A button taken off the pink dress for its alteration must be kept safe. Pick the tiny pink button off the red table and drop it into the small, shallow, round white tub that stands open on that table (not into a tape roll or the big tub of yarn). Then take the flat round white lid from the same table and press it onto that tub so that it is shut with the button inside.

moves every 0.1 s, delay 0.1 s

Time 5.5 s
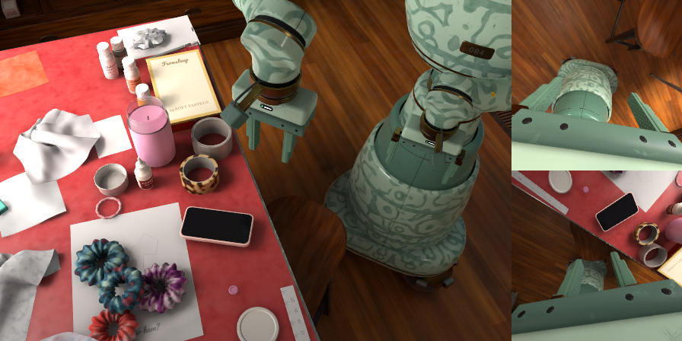C553 R503646368498600497411500546046e499610439 L584704399500600500411500545110e654656418

Re491508497 L500521500e500522499
Re491507496 L500520501e500521499
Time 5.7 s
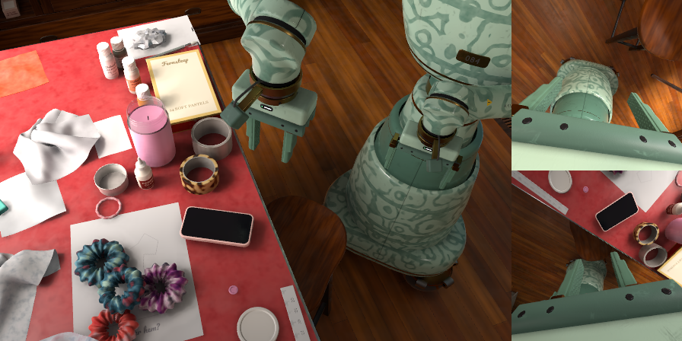C553 R503646368498600497411500546046e497612438 L584709399500600500411500545110e654660417

Re491507496 L500519500e500521499
Re491506496 L500519500e500521500
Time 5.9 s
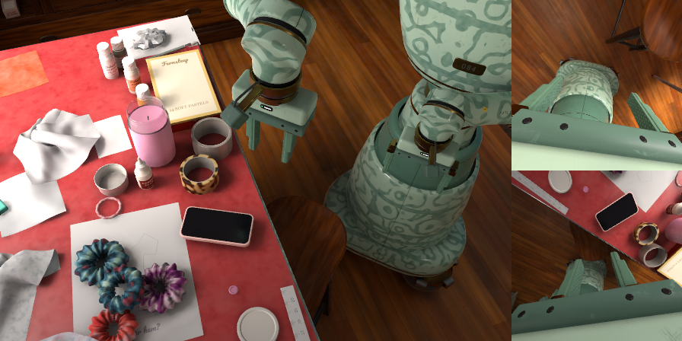C553 R503646368498600497411500546046e495614437 L584713399500600500411500545110e654665417

Re491506496 L500520500e500521500
Re491505497 L501521501e500521499
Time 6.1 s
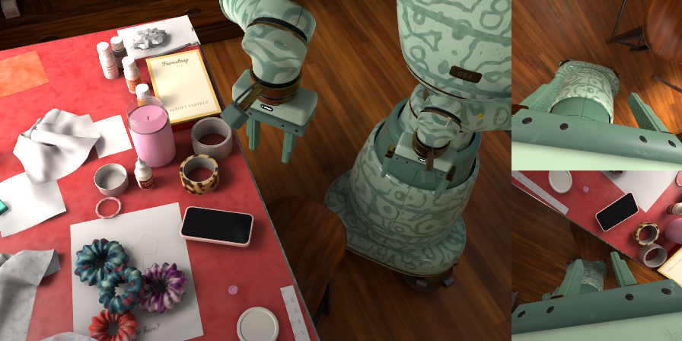C553 R503646368498600497411500546046e493615436 L584718399500600500411500545110e654670417

Re491505497 L501520501e500521499
R500500500e491505496 L500519500e500521499
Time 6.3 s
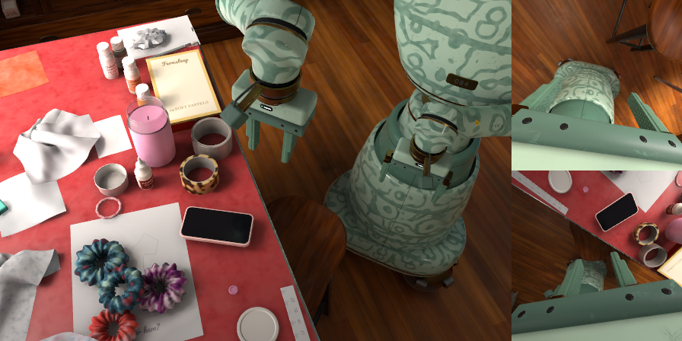C553 R503646368498600497411500546046e491616436 L584722399500600500411500545110e655674417

Re491504496 L500519500e499521499
Re492504496 L500519500e500521499
